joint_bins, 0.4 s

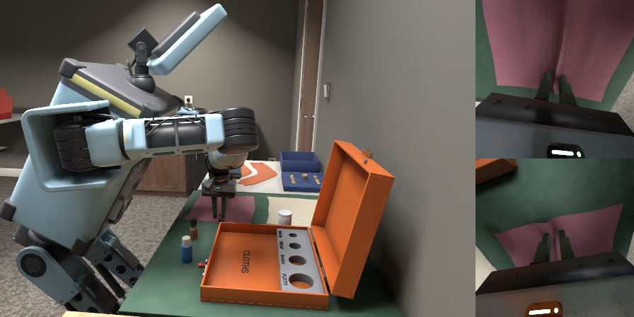R joints 126 -6 -114 104 -90 65 25, 337 83 13, 0 1 -100, -99 10 0, 18. L joints 101 70 -92 134 76 -74 -31, 353 263 14, -1 -13 -99, -99 11 0, 17. Torso joints 374. Base. Camera 411 -912 476, -1 97 -25, 100 2 2

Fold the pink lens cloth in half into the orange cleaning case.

128 127 128 128 128 129 128 20 128 128 128 128 128 128 127 13 128 128 128 128
